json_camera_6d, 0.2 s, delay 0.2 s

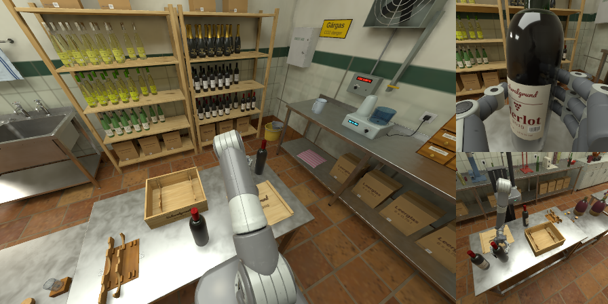R 74 62 1061, -16 -58 80, 99 -6 16, 68, tips 0 -47 176, 30 45 178, 0 45 178, -30 45 178. Base. Camera 891, 0 -77 -64
{"arm": {"position": [0.074, 0.062, 1.061], "rotation": [0.044, -0.812, -0.581, 0.986, -0.059, 0.158], "gripper": 0.068, "thumb": [0.000, -0.047, 0.176], "index": [0.030, 0.045, 0.178], "middle": [0.000, 0.045, 0.178], "ring": [-0.030, 0.045, 0.178]}, "base": [0.000, 0.000, 0.000]}

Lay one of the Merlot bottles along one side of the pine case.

{"arm": {"position": [0.006, 0.035, 1.016], "rotation": [0.240, -0.850, -0.469, 0.963, 0.148, 0.223], "gripper": 0.054, "thumb": [0.000, -0.018, 0.169], "index": [0.030, 0.028, 0.175], "middle": [0.000, 0.027, 0.175], "ring": [-0.030, 0.027, 0.175]}, "base": [0.000, 0.000, 0.000]}
